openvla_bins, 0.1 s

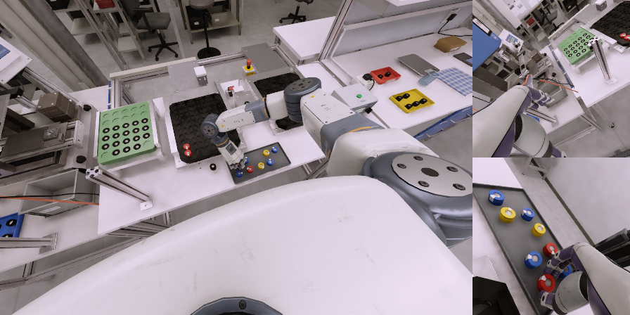R -2 22 739, 0 47 88, 76 57 -30, 25, tips 15 26 125, 24 66 125, 6 67 126, -10 40 66, -21 39 60. L -500 269 173, 0 47 88, 39 81 -43, 96, tips 15 12 123, 21 -106 124, 4 -106 125, -13 -107 122, -28 -104 102. Base. Head -23 62. Camera 1536, 0 -47 -88

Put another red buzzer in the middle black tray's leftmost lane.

128 127 126 128 128 128 28 128 129 128 128 128 128 128 128 128 128 128 128 128 128 128 128 128 128 128 128 128 255 128 128 128 128 128 128 128 128 128 128 128 128 128 128 128 128 128 128 128 128
